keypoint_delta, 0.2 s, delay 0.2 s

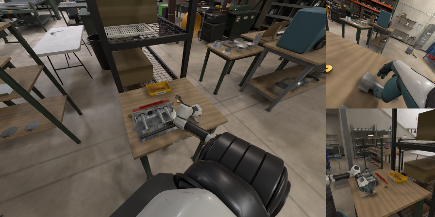R 212 642 554, 4 93 35, 90 -19 39, 35, tips 15 22 124, 24 72 126, 7 72 125, -10 41 66, -21 39 59. Base. Head -42 47. Camera 682, 0 73 68, 100 0 0

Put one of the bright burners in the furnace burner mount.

R500519500500499500500499500t500500500i500500500m500500500r500500499l499500500 B500500500
